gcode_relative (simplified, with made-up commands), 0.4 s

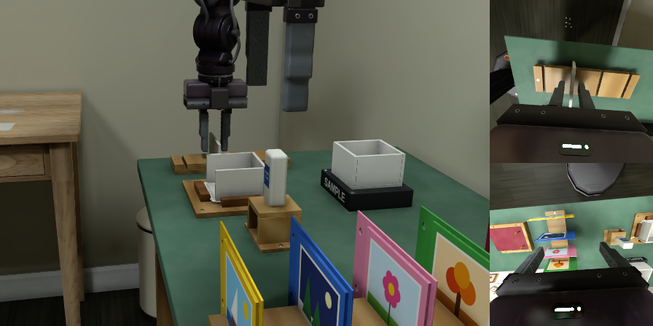R 418 -253 257, 0 0 -100, 0 100 0, 110. L 471 268 46, -1 0 -100, 100 -1 -1, 26. Base. Camera 253 -773 355, 24 92 -31, 97 -25 3

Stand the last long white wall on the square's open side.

T2 G91 G1 X0.0 Y0.0 Z0.0 A0.0 B0.1 C0.0 S1.8
